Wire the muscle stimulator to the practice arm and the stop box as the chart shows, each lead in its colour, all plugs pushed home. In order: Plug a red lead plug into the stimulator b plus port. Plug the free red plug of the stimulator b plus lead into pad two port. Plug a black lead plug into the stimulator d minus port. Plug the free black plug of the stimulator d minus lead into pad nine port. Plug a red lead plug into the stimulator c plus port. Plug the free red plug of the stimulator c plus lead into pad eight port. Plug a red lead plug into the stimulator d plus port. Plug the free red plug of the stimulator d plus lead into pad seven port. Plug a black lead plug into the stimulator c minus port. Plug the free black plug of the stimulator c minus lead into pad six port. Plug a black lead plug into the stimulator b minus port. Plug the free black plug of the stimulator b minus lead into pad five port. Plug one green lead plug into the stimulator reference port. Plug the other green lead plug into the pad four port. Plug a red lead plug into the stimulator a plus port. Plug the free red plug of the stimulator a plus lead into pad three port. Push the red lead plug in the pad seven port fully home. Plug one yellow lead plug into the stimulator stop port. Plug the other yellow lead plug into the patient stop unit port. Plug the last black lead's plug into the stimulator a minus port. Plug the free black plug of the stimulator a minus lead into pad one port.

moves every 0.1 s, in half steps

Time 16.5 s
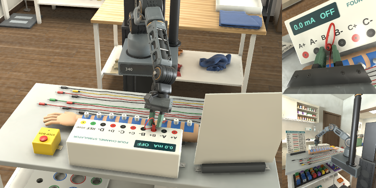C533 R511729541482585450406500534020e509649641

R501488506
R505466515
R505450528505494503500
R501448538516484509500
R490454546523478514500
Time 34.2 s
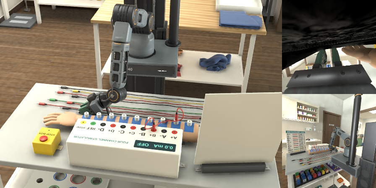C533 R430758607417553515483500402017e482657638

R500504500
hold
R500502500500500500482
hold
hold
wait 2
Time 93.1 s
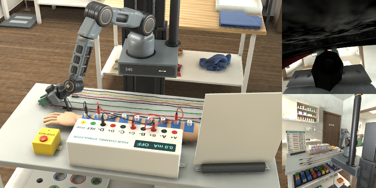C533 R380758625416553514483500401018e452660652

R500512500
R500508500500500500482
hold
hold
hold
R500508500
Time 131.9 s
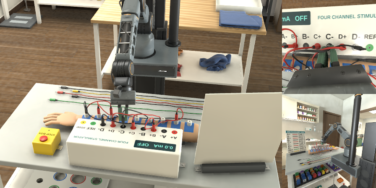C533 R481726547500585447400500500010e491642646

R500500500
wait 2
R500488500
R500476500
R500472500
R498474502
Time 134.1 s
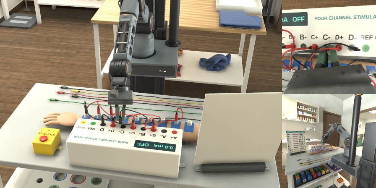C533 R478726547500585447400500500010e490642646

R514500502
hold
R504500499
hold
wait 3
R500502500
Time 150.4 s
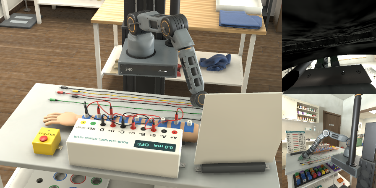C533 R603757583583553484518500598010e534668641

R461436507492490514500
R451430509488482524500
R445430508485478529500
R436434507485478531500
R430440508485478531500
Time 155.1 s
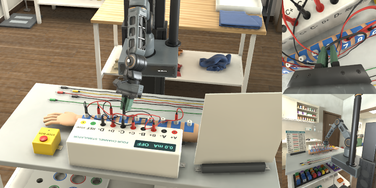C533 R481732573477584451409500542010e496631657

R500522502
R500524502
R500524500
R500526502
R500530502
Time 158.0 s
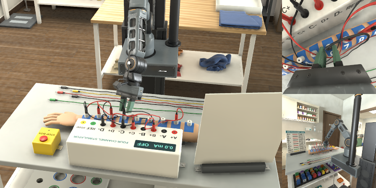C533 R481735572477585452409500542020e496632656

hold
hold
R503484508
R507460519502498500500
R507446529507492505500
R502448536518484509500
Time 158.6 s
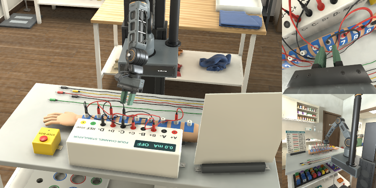C533 R483726577477586454408496539020e497628661

R495458543524478512500
R489468551527476514523
R481476556527476514500
R478482557527476514500
R472488558527478514500
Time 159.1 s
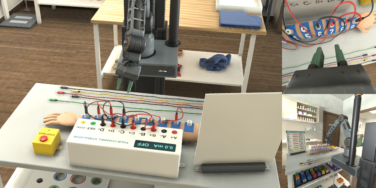C533 R479719591474592471404478514038e496621672

R468492559527478516500
R468498559529476515500
R467500557527476514500
R465502555527478514500
R463504557527478514500
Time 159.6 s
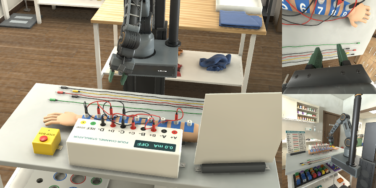C533 R470718607467593488407465486043e495619678

R463506555527476514500
R462508551527476514500
R460508550527478516500
R458510550527478516500
R456512548527476514500
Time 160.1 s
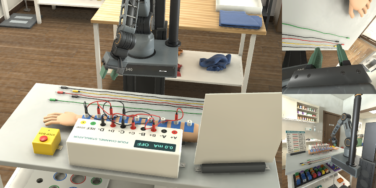C533 R459721621456590502419461457043e493618680

R453512545525476514500
R452514541525478514500
R452516539527478514500
R449518535527476516500
R449520531525476516500
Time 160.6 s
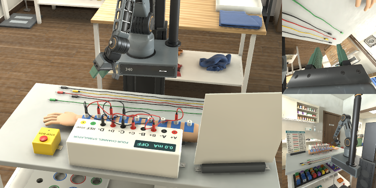C533 R445725632443581512436465431043e490619678

R448522527525478514500
R447522522527478514500
R447526520527476514500
R446528518525476514500
R448530517525476514500
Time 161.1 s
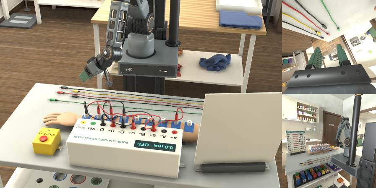C533 R431732638430570517457478412043e483624670

R450532517525476516500
R454538514525476516500
R459542511525476514500
R465542508522478512500
R474538505521482513500
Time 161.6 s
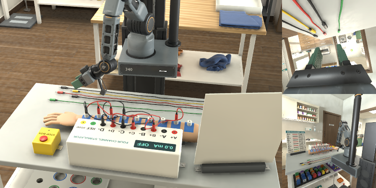C533 R419743641419556515479495402043e474634659

R482534503514488510500
R488532502507492505500
R492520501
R496508501
hold
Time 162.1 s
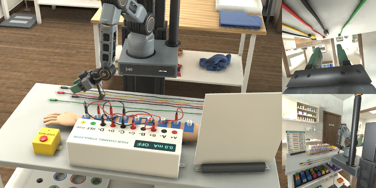C533 R417748641416553514484500401043e470641654

hold
hold
R500514500502500500474
R502528498
R502536498500500500500
R500536498
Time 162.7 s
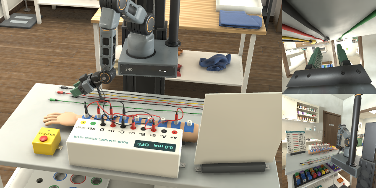C533 R417753641416553514484500401042e468645651

R500530500
R500520500
R500510500
hold
hold
R500500500500500500482
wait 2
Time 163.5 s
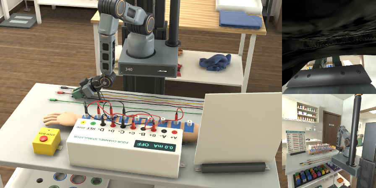C533 R417758641416552514484500401017e467649648

hold
hold
hold
hold
hold
R512480498498502498500
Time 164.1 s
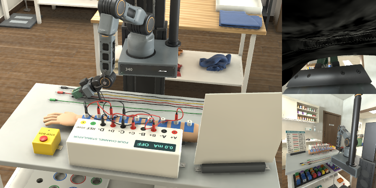C533 R417758641416552514484500401010e467649648

R526456495495504497500
R537438491488510490500
R545428490483516483500
R554426484478520481500
R559430479476520480500
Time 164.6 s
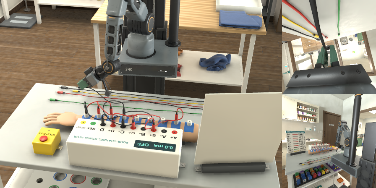C533 R428742639424563515473490404010e478632660

R562436473476520480500
R564438470478522479500
R569442465478522479500
R570446461476520478500
R570450459476520478500
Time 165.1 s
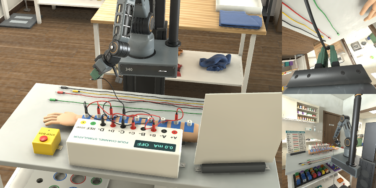C533 R446726630440579512452477415010e490620675

R573452455476522480500
R575458452476520480500
R574460448476520480500
R571462445476520478500
R570466439476520478500
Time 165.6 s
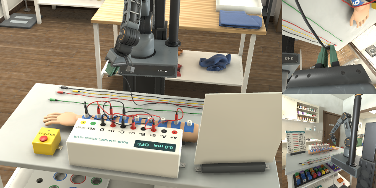C533 R465714617457590503433470432010e495617682

R567470431478522478500
R564472426478522479500
R559478421476520480500
R554482417474520478500
R548488412476520478500
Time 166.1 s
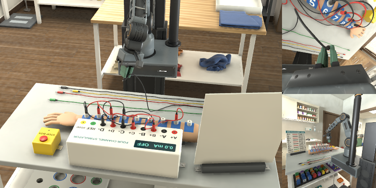C533 R482707597475596489416472453010e498619678

R543492409476520480500
R538496406474520480500
R536498404474520480500
R531504401476520480500
R529508401476520478500
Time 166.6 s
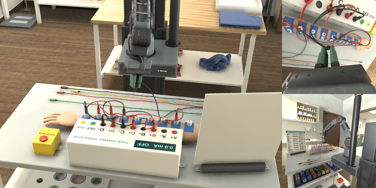C533 R493706572489595471405481475010e498625665

R528514404474520478500
R526520406474520480500
R525534412476520480500
R521544421476520482500
R513552445481514487500
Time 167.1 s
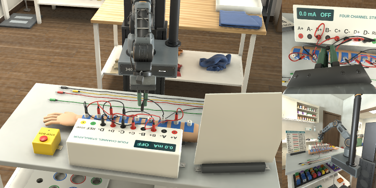C533 R499713549499588452400496496010e499637651

R506554466490508492500
R501540484495504497500
R499526492
R500512498
hold
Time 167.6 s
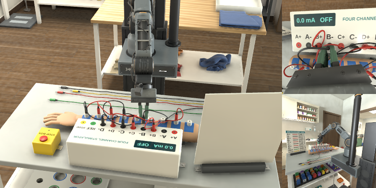C533 R500722544500585448400500500010e500642646

hold
hold
hold
R500504500
R500508498
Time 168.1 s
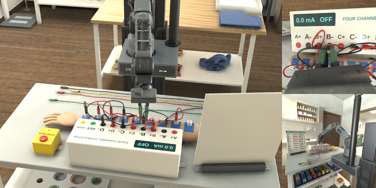C533 R500722544500585448400500500010e500642646

R500510498
R500510498
R500510500
R500512500
R500512500
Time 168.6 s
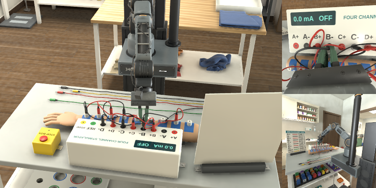C533 R500725543500585448400500500010e500644645

R500512500
R500512500
R500514500
R500518500
R500520500
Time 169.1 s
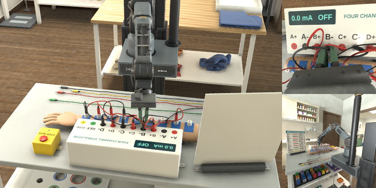C533 R500727543500585447400500500010e500644644

R500520502
R500524502
R500528502
R500532502
R500534502
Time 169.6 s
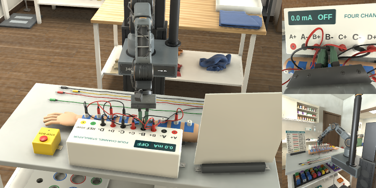C533 R500728543500584445400500500010e500645643

R500500498502500500500
R500490498502500500500
hold
hold
hold
hold
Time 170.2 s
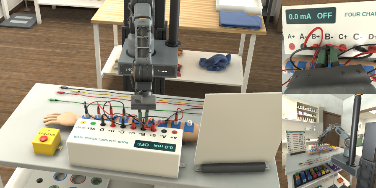C533 R500729543500585447400500500010e500645643

R502490502500500500500
R500490502
R500490502
hold
hold
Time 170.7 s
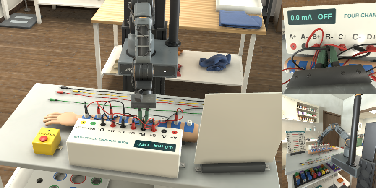C533 R500727543500585447400500500010e500645644

hold
hold
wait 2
R500506502
hold
hold
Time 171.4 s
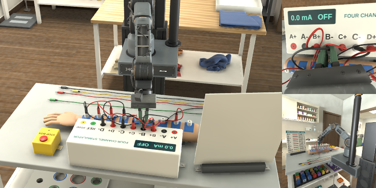C533 R500728543500585447400500500010e500645644

hold
hold
R500502502502500500510
R500502502502500500507
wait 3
R500500500
R500496500
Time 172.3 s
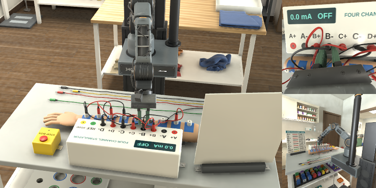C533 R500728543500585448400500500017e500645644

R500490500
R500488500500500500483
hold
hold
hold
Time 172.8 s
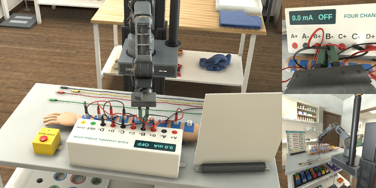C533 R500726544500585448400500500011e500644644

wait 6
R500498498
hold
hold
hold
R500500500
R500504500
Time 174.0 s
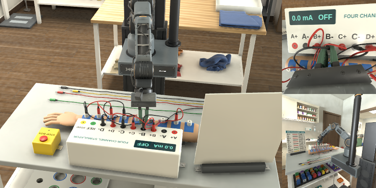C533 R500726543500585448400500500010e500644644

R500510500
R500514500
R500518502
R500524502
R500526502
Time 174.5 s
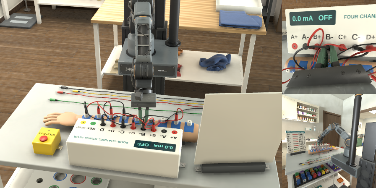C533 R500727543500584446400500500010e500644644

R501530504
R501534504
R501538504
R500500498500500500500
hold
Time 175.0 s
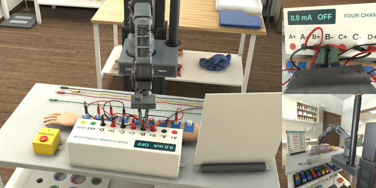C533 R500728543500583445400500500011e500644644

hold
hold
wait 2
R502496498
R502494498
hold
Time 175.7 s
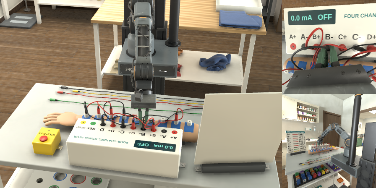C533 R500728543499584446400500500010e500644644

hold
hold
R502500498
R502504498496500501500
R502510498494500501500
R500516500494500499500
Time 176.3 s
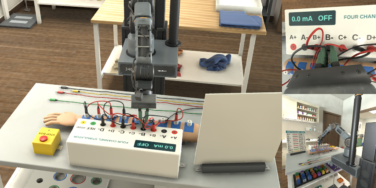C533 R500728543499582443400499500010e500644644

R500518502494500499500
R500520500
R502518500500500502500
R502518502
R500518502
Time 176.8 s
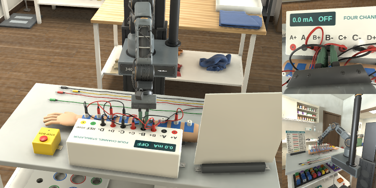C533 R500729543498579439400498500010e500644644

hold
hold
R500502500502500500500
R500502502504500499500
hold
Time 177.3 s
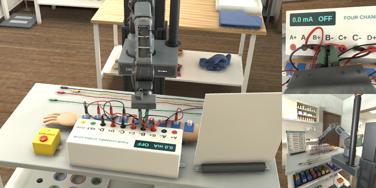C533 R500729543499580440400499500010e500644645

hold
hold
R500502502502500500510
R500502502502500500506
hold
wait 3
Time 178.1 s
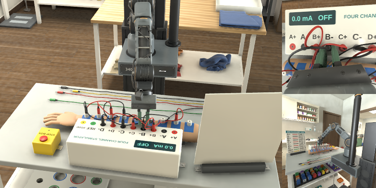C533 R500729543499580440400499500016e500644644

R500496498504500499500
R500494500512502500500
R500492500516502499500
R500492500518502497500
R500496502514502498500
